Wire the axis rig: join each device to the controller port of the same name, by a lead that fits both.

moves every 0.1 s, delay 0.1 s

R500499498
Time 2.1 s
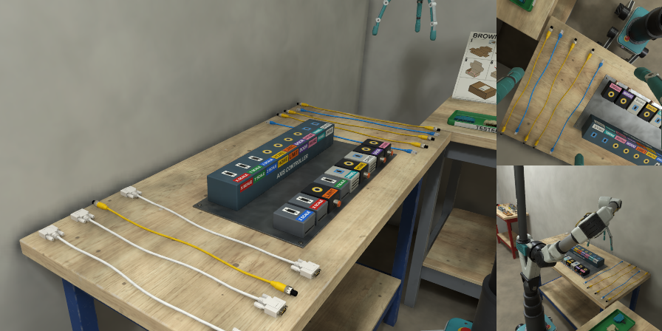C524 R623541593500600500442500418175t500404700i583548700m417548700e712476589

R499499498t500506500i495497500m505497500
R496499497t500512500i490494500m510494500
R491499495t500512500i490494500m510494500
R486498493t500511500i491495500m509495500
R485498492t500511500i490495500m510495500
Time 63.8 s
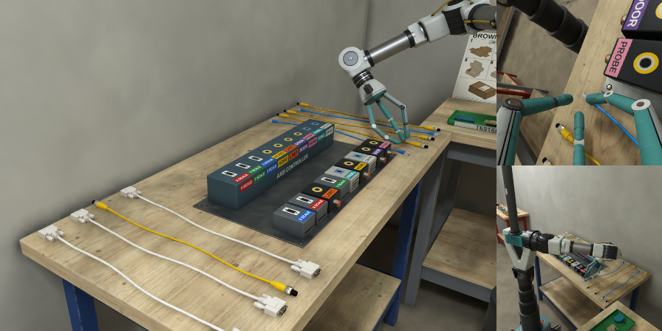C524 R621616570549570448452572551022t500483700i515509699m485508699e669530608

hold
R497499501
R494498504501500501500
R488498508
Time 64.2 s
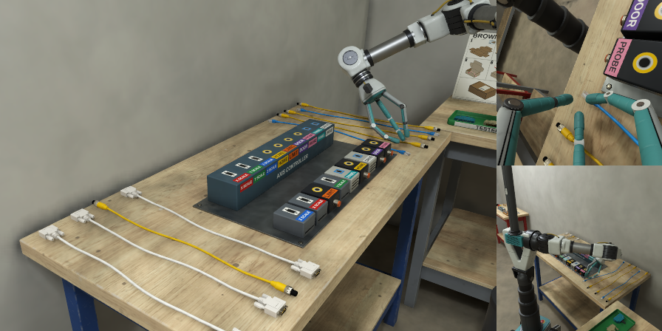C524 R621616571549570448452572551022t500483700i515509699m485508699e668530608

R484497511502500502500
R484497511502500502500
R487498509
R493498506
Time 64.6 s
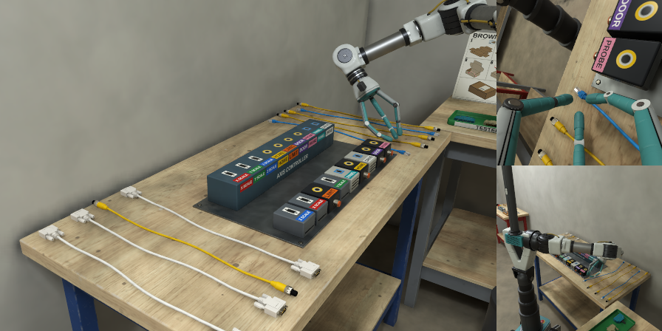C524 R616616574548571449451570552022t500483700i515509699m485508699e665530608

hold
hold
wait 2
R504502495499502499500
R509505491497504497500
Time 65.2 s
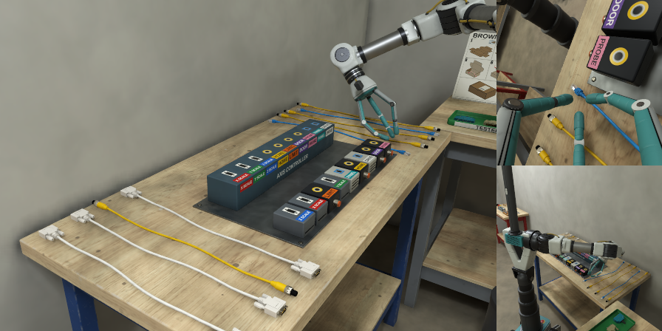C524 R615616576548572449451570552022t500483700i515509699m485508699e664530608

R515510487494507494500
R519513484492509493500
R520516482492508494500
R518517482494506496500
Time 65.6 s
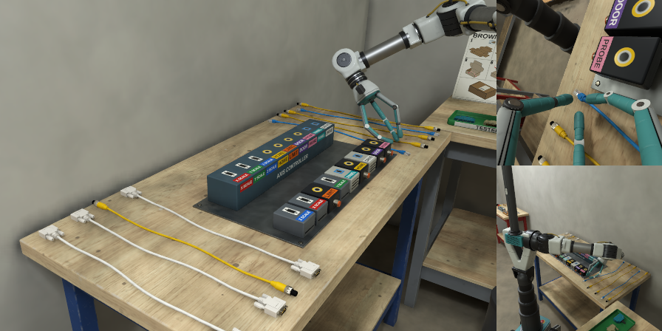C524 R618618572548567443457574551022t500483700i515509699m485508699e665531608

R513516486
R508515490e495502500
R504511494e495501499
R502508497
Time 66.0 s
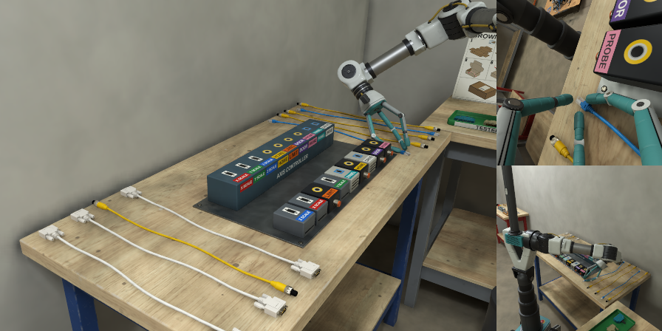C524 R622623567547562437462579549022t500483700i515509699m485508699e666533608

hold
Ri502501501
hold
R502501498i502503502m499504502
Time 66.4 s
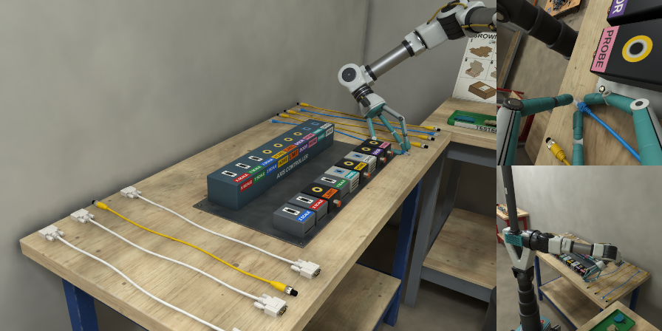C524 R623625567547562437462579549019t500483700i514506698m485506699e665533608

Ri502504502
Ri503505502m499506502
Ri487495499m513496499
Ri484495498m516496498
Ri487497499m513497499
Ri488501498m511501498
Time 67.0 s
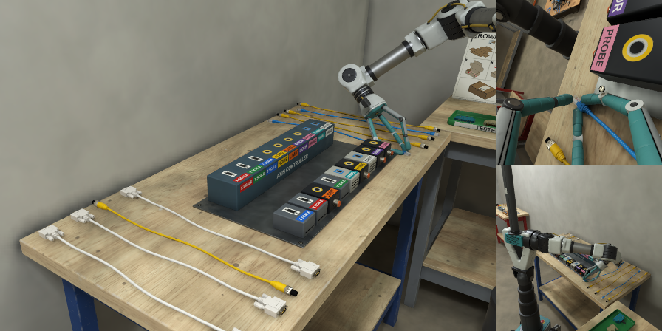C524 R623625567547562437462579549013t500483700i511503700m489503700e666533608

Rm511502498
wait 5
R501494499501500500500
R501487499502500501500
R502478498503500502500
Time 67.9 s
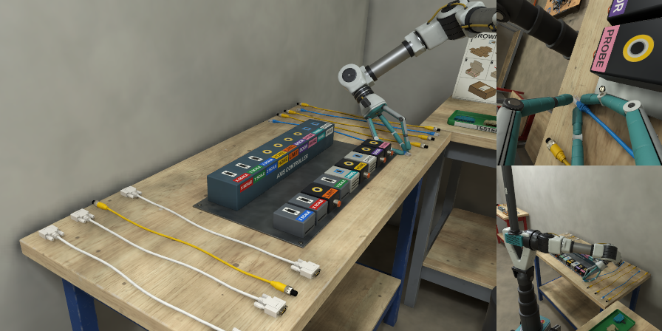C524 R623625567547562437463579549014t500483700i510504701m489504701e666533608

R502471498504500503500
R502470497504500503500
R501474498
R501483498502500501500
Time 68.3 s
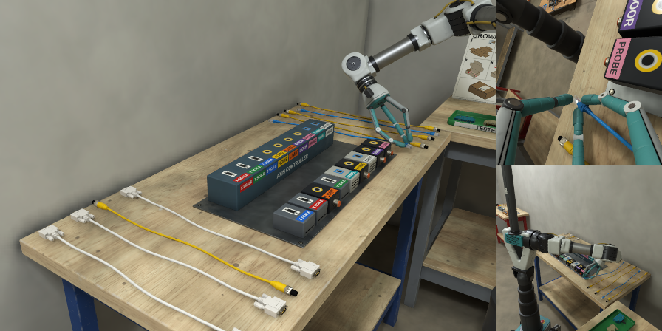C524 R623618567546565439461576552014t500483700i510505701m489505702e671531608

hold
hold
hold
hold
R499493499502502502500
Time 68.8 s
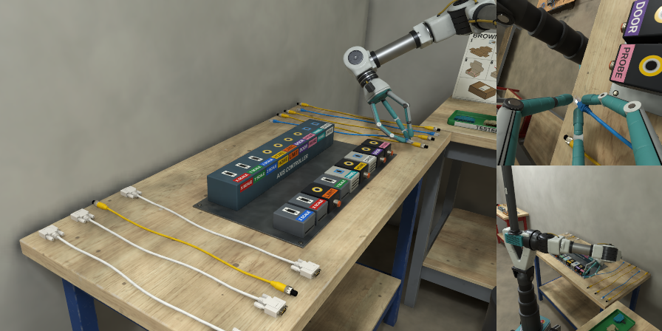C524 R623614567545567441460575553014t500483700i510505701m489505702e673530609

R497488498505505504500
R493478498511511508500
R491471497516515510500
R488464496520519512500e547498496
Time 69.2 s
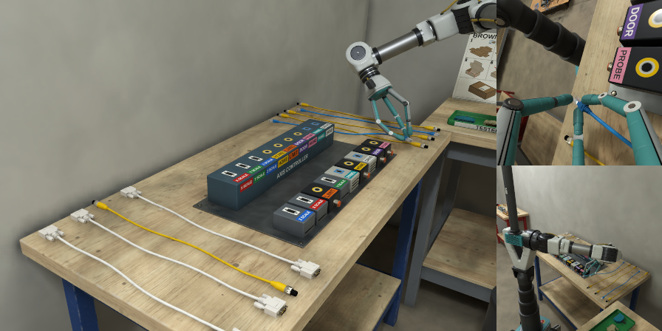C524 R622613567542569441460572556014t500483700i510505701m489505702e677529609

R487461495522521512500e544501495
R485460495523522511500e537503494
R484460494524522510500e526503496
R482462494524522509500
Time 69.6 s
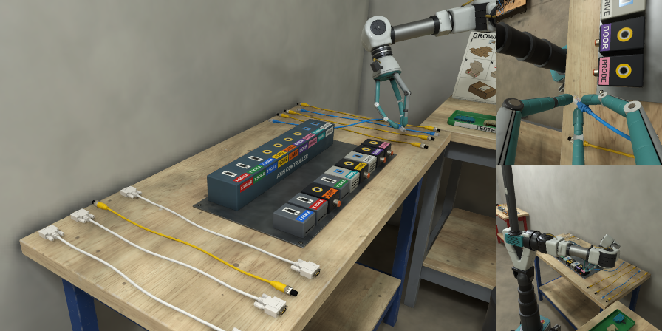C524 R616602567519586454467550580014t500483700i510505701m489505702e691529607

R480464494525522507500
R473471494525522506500
R466479494526522504500
R457489494526522503500
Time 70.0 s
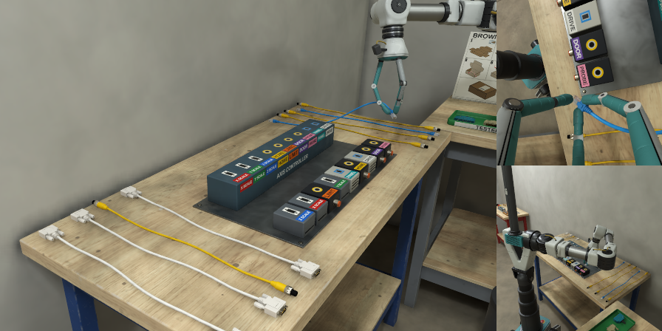C524 R609592567503597476485524596014t500483700i510505702m489505702e692528607

R450496494526522502500
R445500495527522501500e418476497
R443502495527522500500e409473490
R441503496527522498500
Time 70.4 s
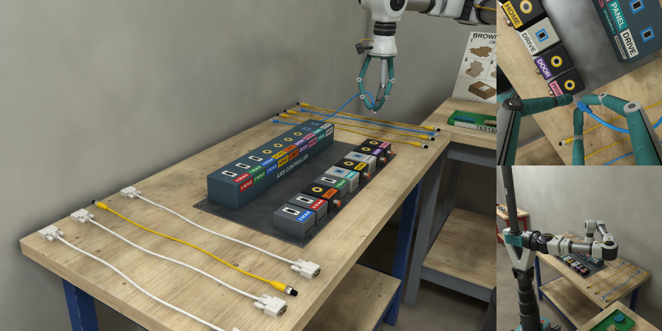C524 R594590567499600504507497600014t500483700i510505702m489505702e672523609

R441504496527521496500
R440504497526521495500
R440505496526521494500
R440506497526521492500e406485443
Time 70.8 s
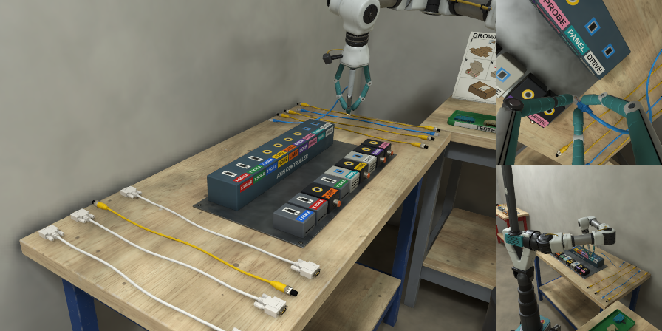C524 R576591569507595531529468590014t500483700i510505702m489505702e640515601

R440508497525521491500e409484432
R442509499523519491500e418487427
R447511500520516492500e431500430
R459515500514511495500
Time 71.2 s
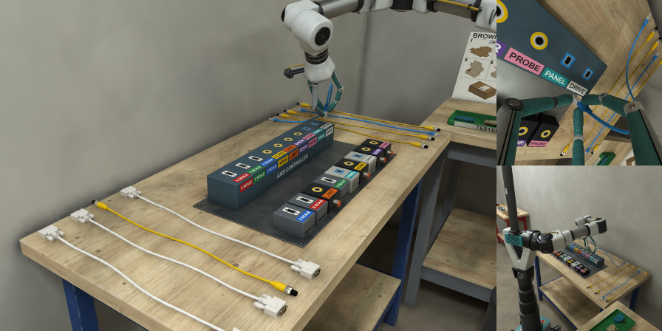C524 R558594570526582551543443570014t500483700i510505702m489505702e610510582

R473518500
R486518500
R495514500
R499508500501500500500
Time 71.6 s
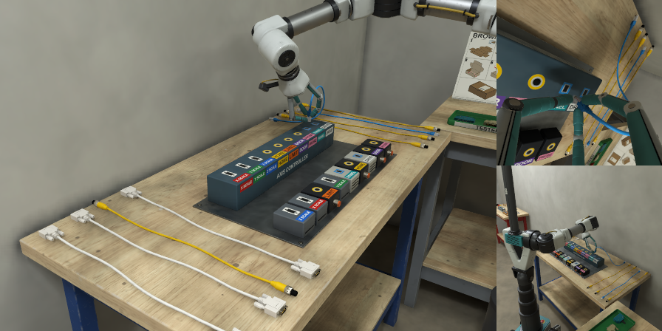C524 R548598570535574557546433558014t500483700i510505702m489505702e597514567

hold
hold
hold
hold
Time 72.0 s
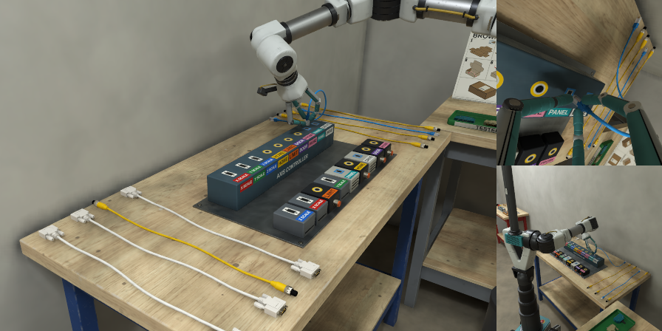C524 R547601571535574558546433558014t500483700i510505702m489505702e596515566

hold
hold
hold
hold
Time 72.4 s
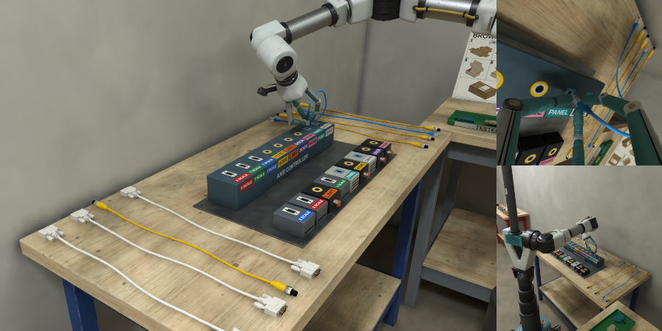C524 R547601571535574558546433558014t500483700i510505701m489505702e596515566

hold
R500499498501500500500
R500500497503500498500
R499502496504501497500
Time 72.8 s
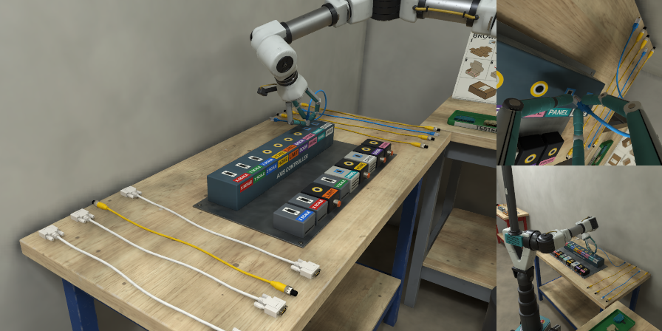C524 R547601571535574558546433558014t500483700i510505702m489505702e596515566

R499503496505501496500
R499504496505501496500
R499504497505501497500
R499503497
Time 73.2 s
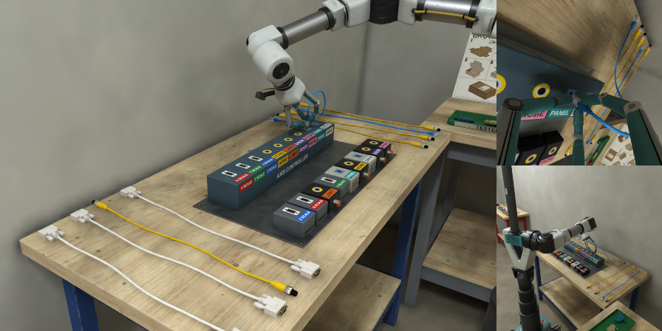C524 R547602570538570561544428554014t500483700i510505702m489505702e594517562

R500502498502500499500
hold
hold
R501500499
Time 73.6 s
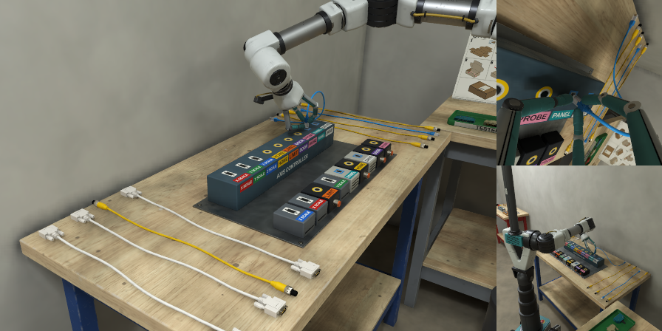C524 R546603570540567563543426552014t500483700i510505702m489505702e592518560

hold
hold
hold
R501500499
R501502499
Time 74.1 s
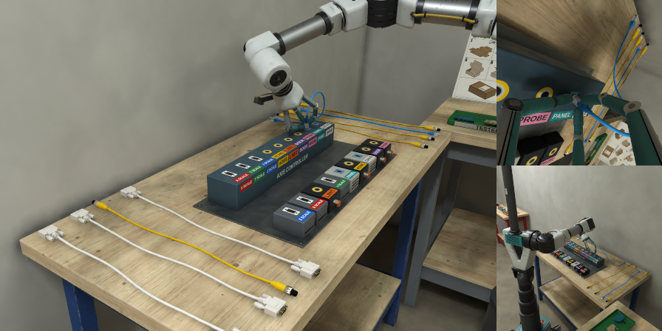C524 R546603570540567563542426552014t500483700i510505701m489505702e592519560

R501503499
R501503499
hold
hold
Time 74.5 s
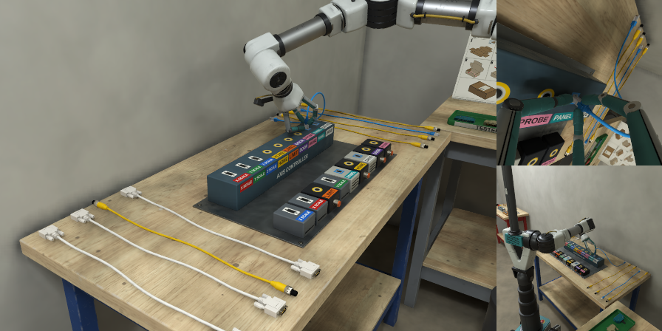C524 R546604570540567563542426552014t500483700i510505702m489505702e592519560

hold
hold
hold
R502499500499500498500
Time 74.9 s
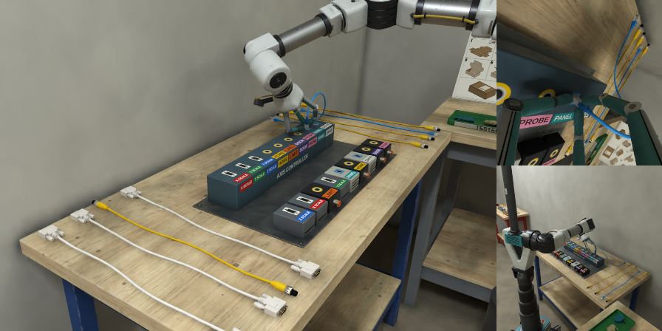C524 R546604570540567563542426552015t500483700i510506702m489506702e592519560

R502498500498500497500
R501497501498500495500
R501496501498499494500
R501496500498499495500
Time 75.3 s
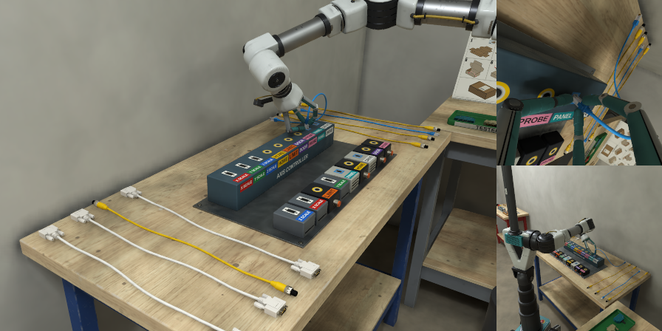C524 R547604570542567562540426553015t500483700i510506702m489505702e592520559

R501496499
R501496499499500498500
R501497499500500499500
hold
